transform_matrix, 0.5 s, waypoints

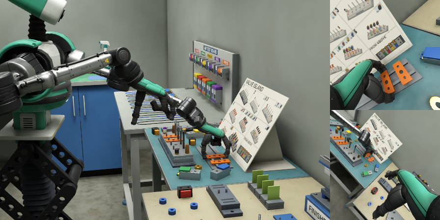R 407 -304 253, 1 -1 -100, 94 35 1, 96, tips 15 -12 123, 23 106 124, 6 106 125, -10 40 66, -21 39 60. L 655 -31 21, 3 0 -100, -100 -9 -3, 69, tips 15 -5 124, 24 -89 125, 6 -88 125, -10 -40 66, -22 -39 59. Base. Camera 361 -1492 582, 7 97 -25, 100 -8 -2
right matrix: -0.350 0.937 0.012 0.407 0.937 0.350 -0.007 -0.304 -0.011 0.008 -1.000 0.253; gripper: 0.096; thumb: 0.015 -0.012 0.123; index: 0.023 0.106 0.124; middle: 0.006 0.106 0.125; ring: -0.010 0.040 0.066; little: -0.021 0.039 0.060
left matrix: 0.090 -0.996 0.026 0.655 -0.996 -0.090 0.004 -0.031 -0.002 -0.026 -1.000 0.021; gripper: 0.069; thumb: 0.015 -0.005 0.124; index: 0.024 -0.089 0.125; middle: 0.006 -0.088 0.125; ring: -0.010 -0.040 0.066; little: -0.022 -0.039 0.059
base: 0.000 0.000 0.000

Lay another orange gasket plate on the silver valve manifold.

right matrix: -0.350 0.937 0.012 0.407 0.937 0.350 -0.007 -0.304 -0.011 0.009 -1.000 0.253; middle: 0.005 0.106 0.125
left matrix: 0.090 -0.996 0.026 0.654 -0.996 -0.090 0.004 -0.031 -0.002 -0.026 -1.000 0.055; gripper: 0.052; thumb: 0.016 -0.026 0.123; index: 0.023 -0.079 0.126; middle: 0.006 -0.077 0.124; ring: -0.010 -0.040 0.060; little: -0.021 -0.039 0.055
